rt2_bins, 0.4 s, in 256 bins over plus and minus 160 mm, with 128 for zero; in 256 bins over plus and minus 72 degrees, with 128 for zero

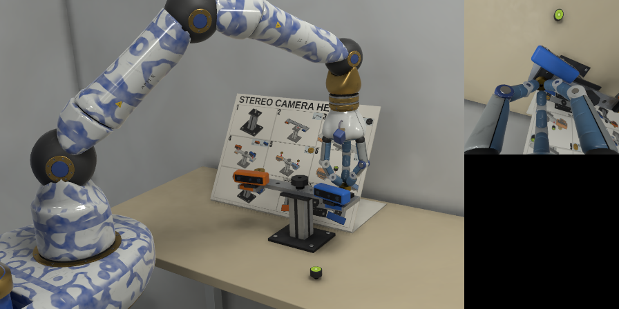R 511 -313 166, -1 0 -100, 14 99 -1, 11, tips 0 -14 146, 11 7 147, -12 7 147. Base. Camera -533 -855 603, 74 60 -30, 61 -79 -7

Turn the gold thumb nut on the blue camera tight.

0 128 128 127 129 129 215 234 128 128 128 128 128 128 128 128 128 128 128 128
